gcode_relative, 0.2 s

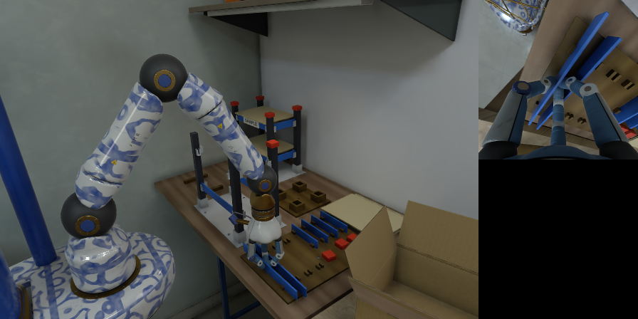R 438 -124 26, 0 0 -100, 100 0 0, 3, tips 0 -12 146, 6 4 147, -7 5 145. Base. Camera 23 -728 649, 47 79 -40, 84 -53 -7

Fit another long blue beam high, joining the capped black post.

G91 G1 X0.0 Y0.0 Z0.0 A0.0 B0.0 C0.0 S0.0
M100 (thumb) 0.0 3.7 -2.2
M100 (index) -4.4 -3.2 -4.0
M100 (middle) 4.2 -3.1 -4.1
